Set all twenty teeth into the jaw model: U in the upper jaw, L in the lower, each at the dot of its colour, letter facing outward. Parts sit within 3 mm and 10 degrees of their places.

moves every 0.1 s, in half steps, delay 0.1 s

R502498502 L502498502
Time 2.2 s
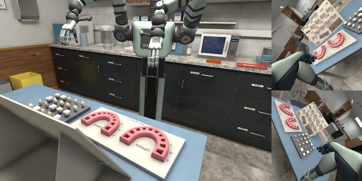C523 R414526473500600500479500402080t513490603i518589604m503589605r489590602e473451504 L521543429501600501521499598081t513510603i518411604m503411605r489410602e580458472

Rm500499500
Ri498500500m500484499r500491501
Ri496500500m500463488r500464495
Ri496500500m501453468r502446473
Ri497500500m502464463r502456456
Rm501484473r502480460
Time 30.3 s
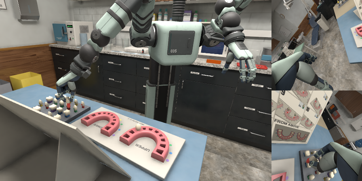C523 R436570389499600499401499490003t513528604i513550605m506537553r491536547e508473410 L590543385500600501480499598081t513510603i518411604m503411605r489410602e627458449

R554498489500538500500
R554498489500538500500
R552498489500540500500
R552498489500540500500
R552498489500538500500
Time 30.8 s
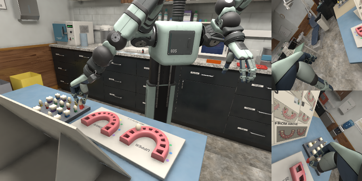C523 R452570385499600499405499530003t513528604i513550605m506537553r491536547e520474411 L590543385500600501480499598081t513510603i518411604m503411605r489410602e627457449

R554498489500538498500
R554498489500540498500
R552498489500540500500
R552498489500538500500
R552500489500538500500
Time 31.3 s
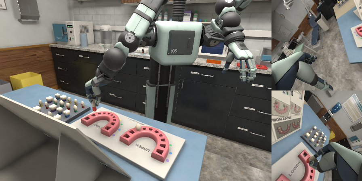C523 R464570382499600499419500559003t513528604i513550605m506537553r491536547e521474411 L590543385500600501480499598081t513510603i518411604m503411605r489410602e627457449

R552498489500540500500
R552498489500540500500
R552498489500538500500
R552498489500538498500
R552498489500538498500
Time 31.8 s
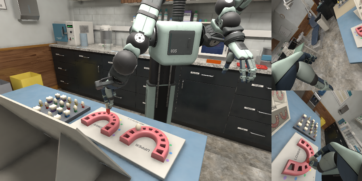C523 R478570379499600500446500584003t513528604i513550605m506537553r491536547e518475410 L590543385500600501480499598081t513510603i518411604m503411605r489410602e627457449

R552498491500538500500
R552498491500540500500
R552498489500540500500
R552498487500538500500
R552498489500538500500
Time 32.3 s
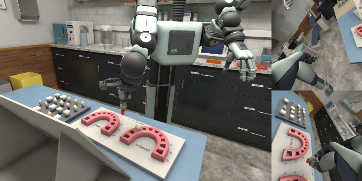C523 R492570375499600500480500598003t513528604i513550605m506537553r491536547e510477407 L590543385500600501480499598081t513510603i518411604m503411605r489410602e627457449

R554498489498540500500
R554498489498540500500e472528486
R558500489500538498500e478536482
R566506487500538498500e486542480
R564516487500536500500e492546480
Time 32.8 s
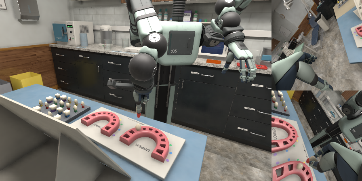C523 R507570372499600500516500599003t513528604i513550605m506537553r491536547e503483405 L590543385500600501480499598081t513510603i518411604m503411605r489410602e627458449

R552530489500532500500e496556478
R532534494500522500500e498554480
R514532500e500540486
R504524504498502500500e502526492
R502516504e504520494
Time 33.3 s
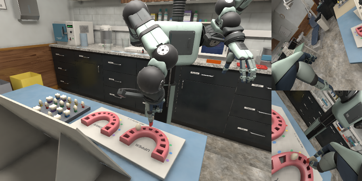C523 R516578369499600500535500594003t513528604i513550605m506537553r491536547e501495400 L590543385500600501480499598081t513510603i518411604m503411605r489410602e627457449

R500508504e508514496
hold
hold
hold
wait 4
R502502504504500498500
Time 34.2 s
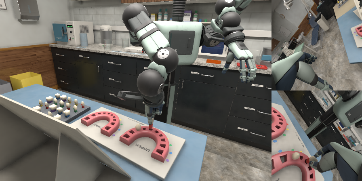C523 R516580369499600500535501594003t513528604i513550605m506537553r491536547e501496399 L590543385500600501480499598081t513510603i518411604m503411605r489410602e627457449

R504504506506500496500
R502510506504500496500
R500514504e508524494
R500518504e512528494
R502520504e514526496
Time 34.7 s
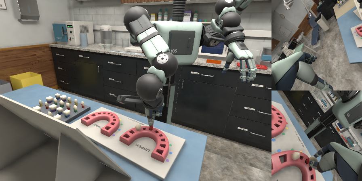C523 R517582369502600503535497594003t513528604i513550605m506537553r491536547e502499399 L590543385500600501480499598081t513510603i518411604m503411605r489410602e627457449

R502518504e512524496
R500516504
R500510504
R500506504
hold
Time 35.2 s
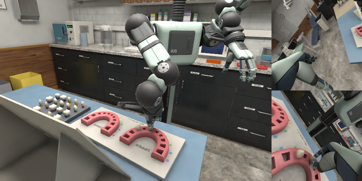C523 R517587369502600503535497594003t513528604i513550605m506537553r491536547e503504398 L590543385500600501480499598081t513510603i518411604m503411605r489410602e627457449

hold
Rt501511497i501491497
Rt500504499i500497499
Rt500499500i500501500
hold
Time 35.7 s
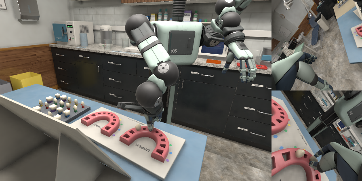C523 R517587369502600503535497594005t513527604i513551605m506537553r491536547e503504398 L590543385500600501480499598081t513510603i518411604m503411605r489410602e627457449

Rt500499500
R502498504t500499500i500501500
Rt501497500i500503500
Rt500493500i499507500m500500502r500499502
Rt500494500i500506500m500498504r500499504
Rt500497500i500504500m500499506r500499505
Rm499499506r500499505
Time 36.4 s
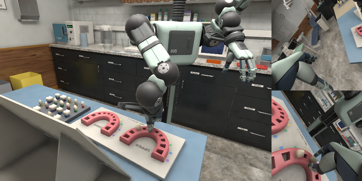C523 R517587370502600503535497594013t513521604i513557605m506537555r491535549e503504398 L590543385500600501480499598081t513510603i518411604m503411605r489410602e627457449

Rm499501505r500499504
R500496504m500500502
R500488504m500500502r500500502
R500478504m500500501
R494460506
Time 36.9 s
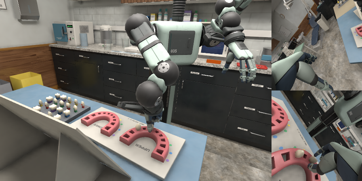C523 R517585369502600503535497594014t513520604i513559605m505536562r491534555e503503398 L590543385500600501480499598081t513510603i518411604m503411605r489410602e627457449

R484448510
R458452522500502500500
R430466537
R410480545500504500500
R405490549500504502500
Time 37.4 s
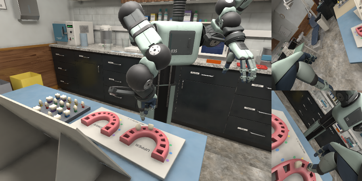C523 R508575373502600502536497593014t513520604i513559605m505536562r491534556e495494401 L591543385500600501480499598081t513510603i518411604m503411605r489410602e627457449

R403496549500504502500
R405498549500504502500e436476535
R404498547498504502500
R404496547498504502500
R403498549500506502500
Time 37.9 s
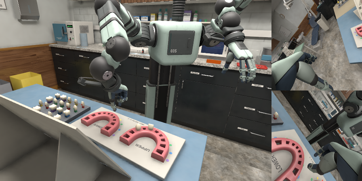C523 R482574386501600501540498592014t513520604i513559605m505536562r491534556e474487410 L590543385500600501480499598081t513510603i518411604m503411605r489410602e627457449

R402498547
R404498547500504502500e476490522
R406498547498504502500e478490522
R406496547498504502500e480498516
R404496547500504502500e484506510
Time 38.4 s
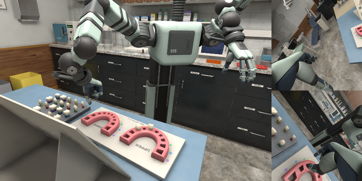C523 R455574398500600501544499590014t513520604i513559605m505536562r491534556e464485418 L590543385500600501480499598081t513510603i518411604m503411605r489410602e627458449

R404498547500504502500
R406502547500504502500
R418508541500504502500
R434512533
R458518522498502502500
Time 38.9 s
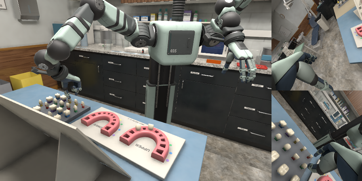C523 R429575410500600501548500588014t513520604i513559605m505536562r491534556e459490421 L590543385500600501480499598081t513510603i518411604m503411605r489410602e628457449

R480522514
R494520506
R500514502
R502506502
hold
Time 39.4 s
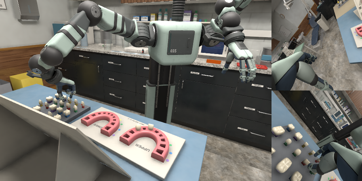C523 R424581412499600500548501588014t513520604i513559605m505536562r491534556e456493421 L590543385500600501480499598081t513510603i518411604m503411605r489410602e628457449

hold
hold
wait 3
R502512502
R502524502500502498500
R502532504
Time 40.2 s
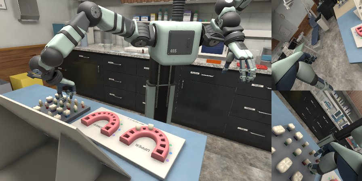C523 R424582412499600500548501588014t513520604i513559605m505536562r491534556e456494421 L590543385500600501480499598081t513510603i518411604m503411605r489410602e628457449

R502530504500500500500
R502524504
R502514502
R502506502
R502500502
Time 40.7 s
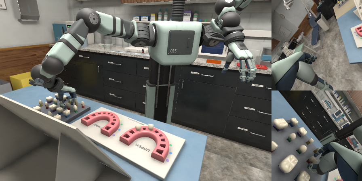C523 R424589412500600500549500587014t513520604i513559605m505536562r491534556e455499420 L590543385500600501480499598081t513510603i518411604m503411605r489410602e628457449

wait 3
Rt500503500i500497500
Rt500505500i500496500
Ri500496500
Rt500504500i500496500
Rt500504500i500496500
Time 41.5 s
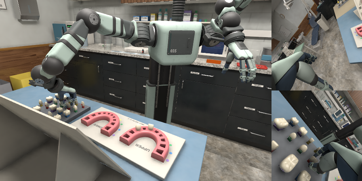C523 R424589412500600500549500587008t513525604i513555605m505536562r491534556e455499420 L590543385500600501480499598081t513510603i518411604m503411605r489410602e628457449

Rt500504500i500496500
Rt499504500i500495500
Rt500501500i500499500
Rt501506498i501494498m500500499r500500499
Rt502511496i502489496m500500497r500500497
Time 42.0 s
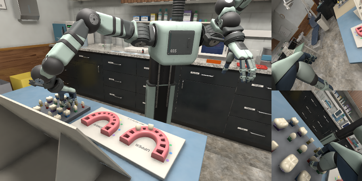C523 R424589412500600500549500587004t513527605i513552606m505536562r491534555e455499420 L590543385500600501480499598081t513510603i518411604m503411605r489410602e628457449

Rt501514495i502487495
Rm500500497
R502488504t501514495i502487495m500500497r500500498
R502474504r500500498
R506454500500492500500m500500497r500500498
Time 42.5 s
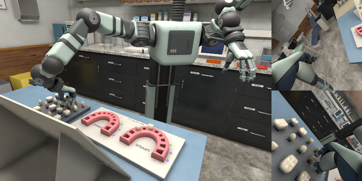C523 R424588412500600500549500587002t513529604i513551605m505536558r491534552e455499420 L590543385500600501480499598081t513510603i518411604m503411605r489410602e628457449

R510438498500480500500r500500498
R522434494500470500500
R534444488500464500500m500500498r500501498
R544460484502462502500
R546474482502462500500
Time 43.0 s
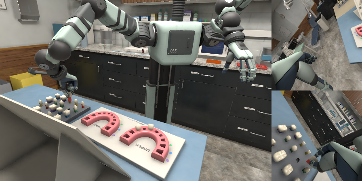C523 R429574410499600500527500596002t513529604i513551605m505537555r491534549e461486420 L590543385500600501480499598081t513510603i518411604m503411605r489410602e628457449

R546484482500462500500m500501499r500501498
R548490482500462500500
R550494481500462500500
R550496481500460500500e544478488
R550496479500460500500
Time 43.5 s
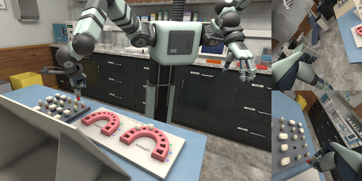C523 R443571404499600500487500599002t513529604i513551605m505537553r491535547e473476418 L590543385500600501480499598081t513510603i518411604m503411605r489410602e627457449

R548496480500462500500
R548498480500462500500
R548500482500462500500
R548498482500462500500
R548498482500462500500
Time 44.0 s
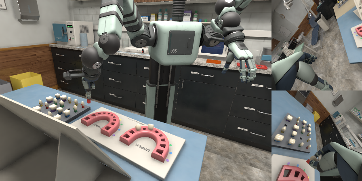C523 R455570397499600500453499588002t513529604i513551605m505537553r491535547e484472415 L590543385500600501480499598081t513510603i518411604m503411605r489410602e627457449

R550498481498462500500
R550498481500462498500
R548496482500460500500
R548498482500460500500
R548498480500462500500
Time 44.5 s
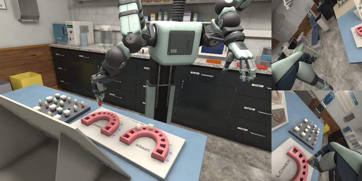C523 R468570392499600500424499566002t513529604i513551605m505537553r491535547e495469414 L590543385500600501480499598081t513510603i518411604m503411605r489410602e627457449

R548498480500462500500
R548498482498462500500
R548498482498462500500
R548498482500462500500
R548498482500462500500
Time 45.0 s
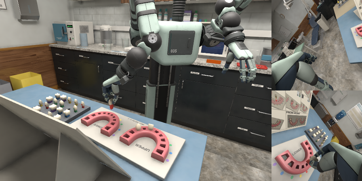C523 R479570386499600499408499538002t513529604i513551605m505537553r491535547e503467415 L590543385500600501480499598081t513510603i518411604m503411605r489410602e627457449

R548498482500460500500
R548498480500460500500
R548498480500462500500
R548498482500462500500
R548498482500462498500
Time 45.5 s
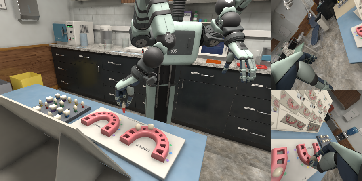C523 R494570380498600499400498499002t513529604i513551605m505537553r491535547e515466417 L590543385500600501480499598081t513510603i518411604m503411605r489410602e627457449

R546498480500462498500
R546498480498462500500
R548498480498460500500
R548498480500460500500
R548498482500462500500
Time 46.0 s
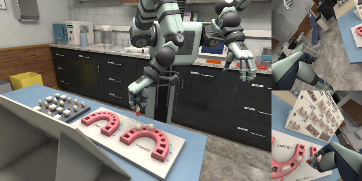C523 R505570374499600499406499467002t513529604i513551605m505537553r491535547e521465418 L590543385500600501480499598081t513510603i518411604m503411605r489410602e627457449

R552500479500462500500
R556504475500462500500
R554516477500464498500
R544530482498468498500
R528536488498478500500
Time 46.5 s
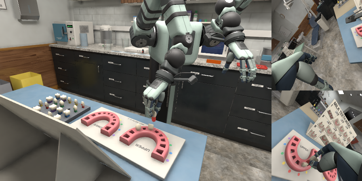C523 R519572368500600499423499437002t513529604i513551605m505537553r491535547e527466419 L590543385500600501480499598081t513510603i518411604m503411605r489410602e627457449

R512532496
R502524502500498500500
R498516504
R498508502
hold
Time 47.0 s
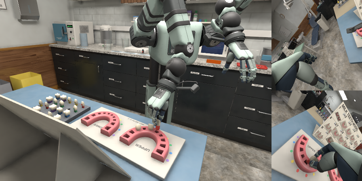C523 R521579366499600498427498431002t513529604i513551605m505537553r491535547e530472416 L590543385500600501480499598081t513510603i518411604m503411605r489410602e627457449

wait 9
R498500502
hold
hold
hold
R500500502500500508500
R500504502498498512500
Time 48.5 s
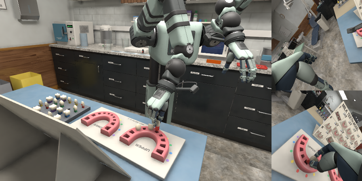C523 R521580366497600498427497431002t513529604i513551605m505537553r491535547e531473415 L590543385500600501480499598081t513510603i518411604m503411605r489410602e627457449

R502510502498498510500
R500514502
R498518504
R498520502
R500518502
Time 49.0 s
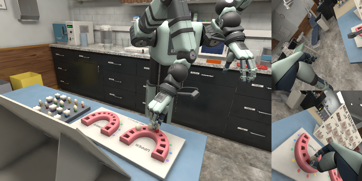C523 R521584366493600498428493431002t513529604i513551605m505537553r491535547e534476414 L591543385500600501480499598081t513510603i518411604m503411605r489410602e627457449

R500516502
R498510502
R498506502
hold
hold
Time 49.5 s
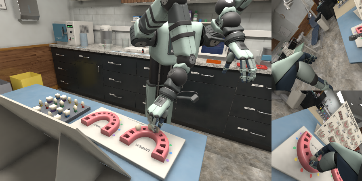C523 R521587366493600498428493431002t513529604i513551605m505537553r491535547e535479413 L591543385500600501480499598081t513510603i518411604m503411605r489410602e627457449

hold
Rt501507498i501493498
Rt500501500i500499500
Rt500499500i500501500
hold
Rt500499500i500501500
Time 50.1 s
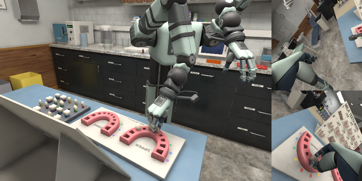C523 R521587366493600498428493431005t513528604i513553605m505537553r491535547e535479413 L591543385500600501480499598081t513510603i518411604m503411605r489410602e627457449

Rt500498500
Rt500494500i500505500
Rt500492500m500499504r500499504
Rt500491501
Rt500492501m500500505r500500505
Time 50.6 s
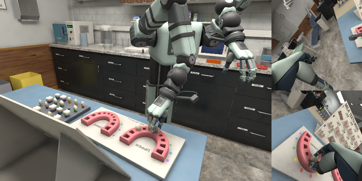C523 R521587366493600498428493431010t513524604i513557605m505537555r491535549e535479412 L590543385500600501480499598081t513510603i518411604m503411605r489410602e627457449

R502494504t499492501m500500505r500499505
R500486504t499495501m500500505
R496468502t500501500m500499503r500499503
R492452504t500504500m500500502
R472448508500498498500
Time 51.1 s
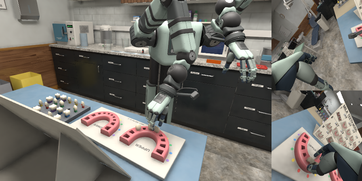C523 R520582366493600498428493431017t513517605i513558605m505536562r491534555e534477414 L590543385500600501480499598081t513510603i518411604m503411605r489410602e627457449

R440458517500496498500
R414472521500494498500
R400486523500492498500
R394494525502492498500
R394498527502492498500
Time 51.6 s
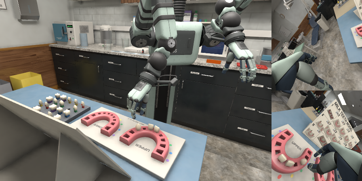C523 R501574371495600498432495427014t513520605i513558605m505536562r491534555e520466417 L590543385500600501480499598081t513510603i518411604m503411605r489410602e627457449

R396498527500492498500
R398498527500492500500
R396496527500492500500
R396496527500492498500
R396498527500492498500
